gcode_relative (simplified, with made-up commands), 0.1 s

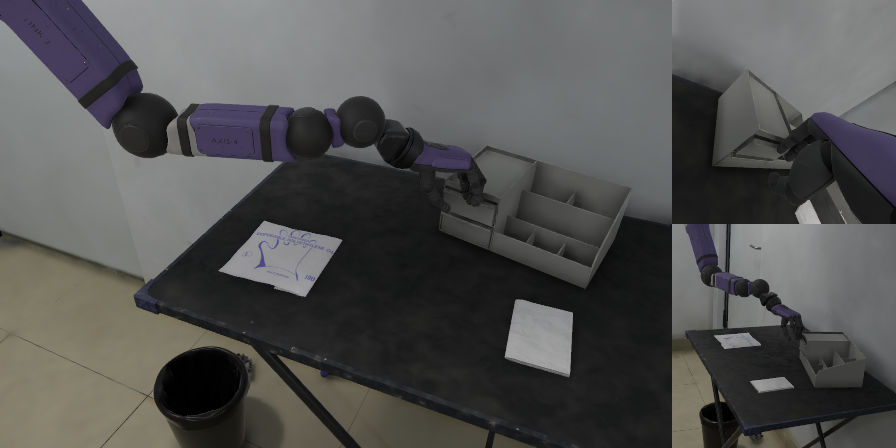R 639 268 864, 34 7 -94, 71 63 31, 27, tips 15 27 122, 22 71 124, 4 68 123, -13 68 120, -27 70 108. Base. Camera 766 -516 1352, -34 75 -57, 91 41 0

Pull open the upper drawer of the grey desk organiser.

G91 G1 X-0.3 Y-1.1 Z0.1 A0.0 B0.0 C0.0 S11.8
